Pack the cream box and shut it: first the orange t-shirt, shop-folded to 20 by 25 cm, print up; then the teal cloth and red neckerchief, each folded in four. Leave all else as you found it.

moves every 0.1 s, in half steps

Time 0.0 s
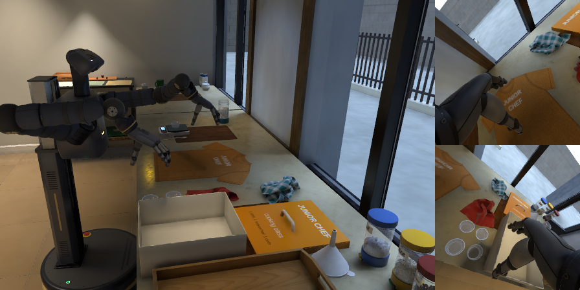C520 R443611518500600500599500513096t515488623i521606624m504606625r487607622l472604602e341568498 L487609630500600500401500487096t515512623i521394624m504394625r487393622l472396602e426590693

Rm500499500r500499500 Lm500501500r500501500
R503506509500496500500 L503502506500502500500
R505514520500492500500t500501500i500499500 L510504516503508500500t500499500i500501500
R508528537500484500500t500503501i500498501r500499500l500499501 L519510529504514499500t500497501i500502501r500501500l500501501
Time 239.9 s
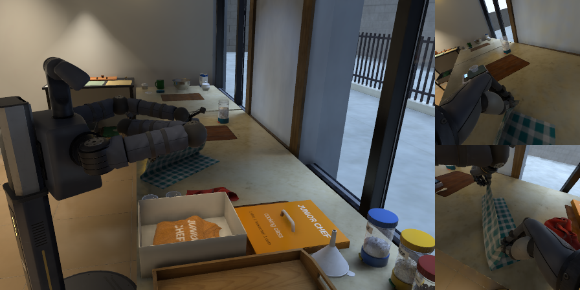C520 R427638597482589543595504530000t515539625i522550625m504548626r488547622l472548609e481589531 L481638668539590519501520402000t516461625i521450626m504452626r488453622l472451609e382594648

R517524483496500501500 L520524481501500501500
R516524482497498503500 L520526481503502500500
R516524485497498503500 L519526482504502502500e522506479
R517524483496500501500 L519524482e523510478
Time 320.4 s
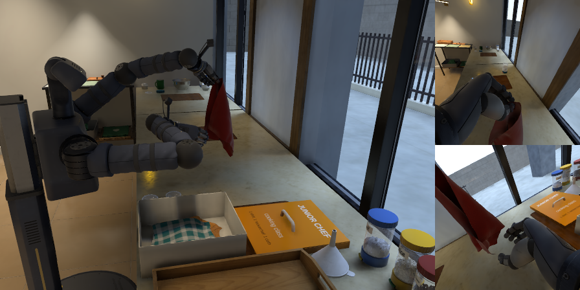C520 R482611593537550578590501457039t515520624i521573626m504574626r487573622l472576609e479595497 L500556617565570531526517405000t515467623i522454624m504455625r487453622l472452610e404549606

R499504523t501505499i500497499m500498499e497492523
R501504530499500499500t500502500i500498500r500499500l500498500e496494528
R503506533t500504499i500497499m500498499r500499500e496502531
R505510534t500501500i500498500m500498500r500498500l500498500e495504532
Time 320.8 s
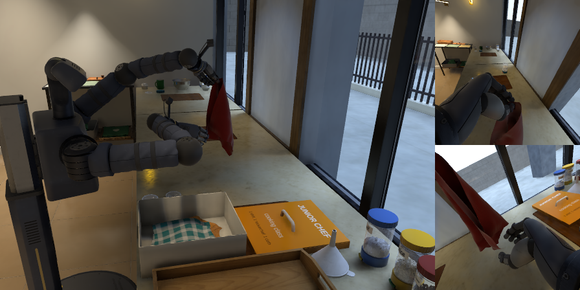C520 R483612599537550578590500457033t515523624i521571625m504572625r487572622l472574609e478594503 L500555617565570531526517405000t515467623i522454624m504455625r487453622l472452610e404549606

R506512533t500503500i500499500m500499500
R508512531t500501501i500499501m500498501r500497500l500497500
R509514527t500501500m499500500
R511514523t500506499i500496499m500498500r500497500l500497500
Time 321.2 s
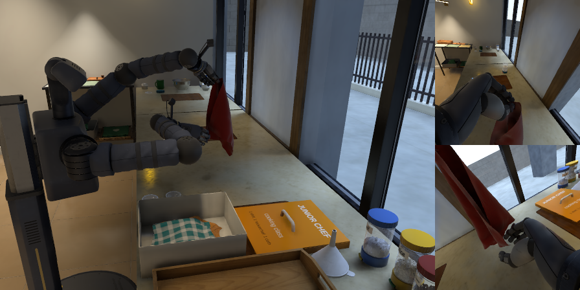C520 R485615606537550578590500457030t515525624i521569626m504570625r487569622l472571609e477596508 L500556617565570531526517405000t515467623i522454624m504455625r487453622l472452610e404549606

R509512519t500501500i500498500m500499500
R507510513t500506499i500496499m500498500r500499500e498516510
Rt500499500i500499500m500499500e498516507
Rt500498501i500501500m500499500
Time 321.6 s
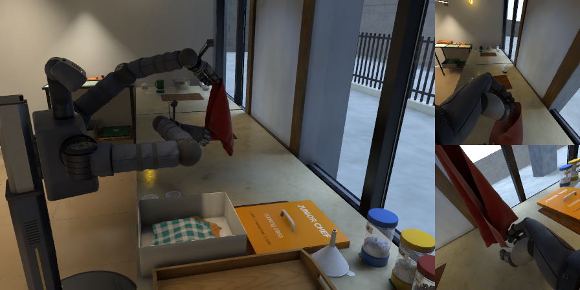C520 R486617608537550578590500457022t515529623i521565625m504568625r487568622l472570609e477599510 L500555617565570531526517405000t515467623i522454624m504455625r487453622l472452610e404549606

Rt500497501
R500500500
Rt500503500i500497500m500497500r500496500l500496500
Rt500505500i500496500m500495500r500495500l500495500
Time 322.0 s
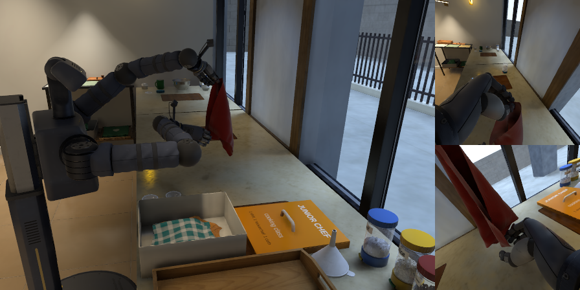C520 R486617608537550578590500457025t515527624i521567625m504567625r487567622l472569609e477599510 L500556617565570531526517405000t515467623i522454624m504455625r487453622l472452610e404549606

Rt500505500i500496500m500495500r500494500l501494500
Rt500505500i500496500m500495500r500494500l501494500
Rt500504500i500495500m500495500r500494500l500494500
Rt500504500m500495500r500494500l500495500
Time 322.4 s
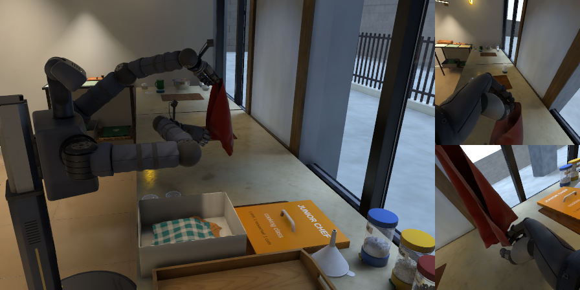C520 R486617608537550578590500457013t515533624i521561625m504561625r487559622l473561609e477599510 L500556617565570531526517405000t515467623i522454624m504455625r487453622l472452610e404549606

Rt500504500i500495500m500495500r500494500l500495500
Rt500505500i500495500m500495500r500494500l500494500
Rt500505500i500495500m500495500r500494500l500494500
Rt500505500i500495500m500495500r500494500l500494500
